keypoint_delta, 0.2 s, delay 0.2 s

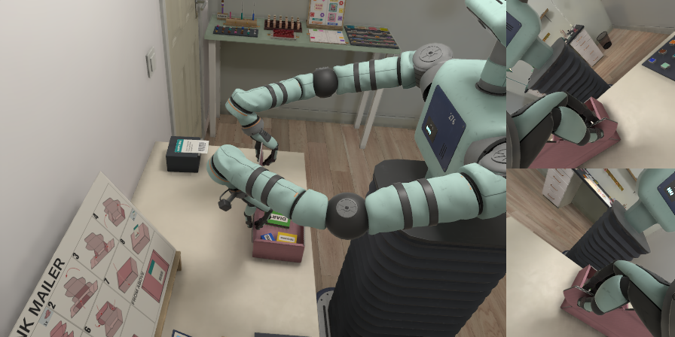R 77 737 923, -12 99 3, 95 12 -28, 7, tips 13 27 105, 18 48 105, 3 45 106. L 50 736 657, -12 99 -1, -99 -12 -7, 5, tips 13 -27 105, 18 -46 106, 3 -44 106. Base. Camera 907, 4 64 77, 100 -6 0

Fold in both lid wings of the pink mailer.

R510500489522501518499499504t502516494i500489496m501493497 L512500509516502477499500496t503473487i498519491m501512493 B500500500
